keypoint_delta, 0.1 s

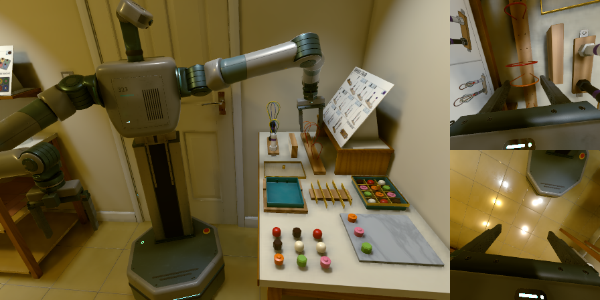R -516 557 602, 0 100 0, 98 0 18, 128. L 425 528 1248, 10 99 -1, -99 10 11, 83. Base. Camera 635, -3 45 89, 100 6 0

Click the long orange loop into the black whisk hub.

R500500500500500500500500500 L500500495 B500500500
